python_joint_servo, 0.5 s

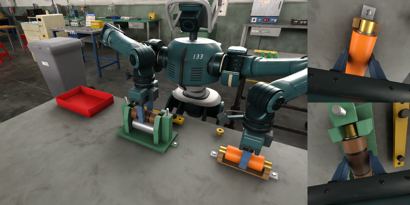R joints 119 9 -109 78 -59 84 -28, 475 2 938, 0 0 -100, -100 -1 0, 44. L joints 124 60 -123 100 -73 85 125, 452 333 878, -1 -1 -100, -100 0 1, 43. Torso joints 246. Base. Camera 912 302 1294, -74 -45 -50, -51 86 -2
right.servo_j([2.083, 0.152, -1.899, 1.361, -1.022, 1.463, -0.482])
right.gripper.move(0.044)
left.servo_j([2.170, 1.049, -2.147, 1.748, -1.282, 1.482, 2.173])
left.gripper.move(0.043)
torso.move(0.246)
base.move(0.000, 0.000, 0.000)

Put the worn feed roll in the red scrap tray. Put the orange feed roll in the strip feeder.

right.servo_j([2.135, 0.142, -1.853, 1.293, -0.984, 1.556, -0.510])
right.gripper.move(0.034)
left.servo_j([2.225, 1.034, -2.103, 1.721, -1.237, 1.571, 2.172])
left.gripper.move(0.034)
